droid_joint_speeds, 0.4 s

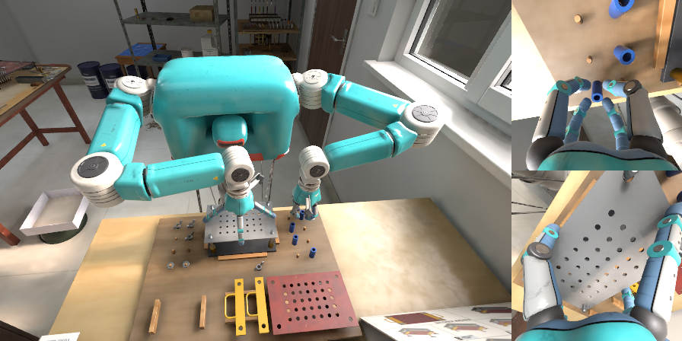R joints 84 21 -73 104 82 -91 101, 348 9 95, 0 -1 -100, 100 -3 0, 123, tips 0 -68 123, 97 0 108, 0 68 123, -98 0 107. L joints 75 64 -87 137 -106 75 31, 304 215 45, 0 0 -100, 50 -87 0, 28, tips 0 21 123, 21 0 123, 0 -21 123, -21 0 123. Torso joints 378. Base. Camera 767 -1 671, -73 10 -67, 12 99 1

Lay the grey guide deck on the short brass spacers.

[0.00, -0.02, -0.01, -0.01, -0.01, 0.01, 0.00, 0.14, 0.000, 0.000, 0.000, 0.000, 0.000, 0.000, 0.000, 0.000, 0.000, 0.000, 0.000, 0.000, 0.00, 0.00, 0.00, 0.00, 0.00, 0.00, 0.00, 0.78, 0.000, 0.000, 0.000, 0.000, 0.000, 0.000, 0.000, 0.000, 0.000, 0.000, 0.000, 0.000, 0.000, 0.000, 0.000, 0.000]
